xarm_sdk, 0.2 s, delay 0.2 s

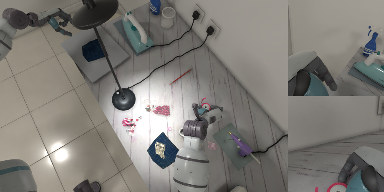R 932 105 6, 33 52 -79, 85 -52 1, 26, tips 24 26 134, 25 90 135, 9 54 81. L 526 824 154, 45 -45 -77, -71 -70 -1, 25, tips 21 -27 153, 22 -89 155, 9 -55 93. Camera 469 33 986, 20 29 -94, 84 -54 2
right.set_servo_cartesian([932.3, 104.8, 6.5, 179.3, -38.0, 58.9])
right.set_gripper_position(188)
right.move_thumb(24.1, 25.6, 133.9)
right.move_index(24.7, 90.3, 135.2)
right.move_middle(8.7, 54.2, 81.3)
left.set_servo_cartesian([525.9, 824.1, 153.7, -179.2, -39.7, -45.9])
left.set_gripper_position(175)
left.move_thumb(20.9, -27.1, 152.8)
left.move_index(22.0, -89.4, 154.6)
left.move_middle(8.7, -54.6, 92.5)

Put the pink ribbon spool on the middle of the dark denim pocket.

right.set_servo_cartesian([909.2, 101.4, 40.9, 179.3, -38.0, 58.9])
right.set_gripper_position(81)
right.move_thumb(24.6, 31.0, 132.3)
right.move_index(25.6, 83.7, 133.2)
right.move_middle(8.7, 55.3, 79.1)
left.set_gripper_position(176)
left.move_thumb(21.1, -27.8, 152.8)
left.move_index(22.3, -89.7, 154.7)
left.move_middle(8.7, -54.3, 93.4)
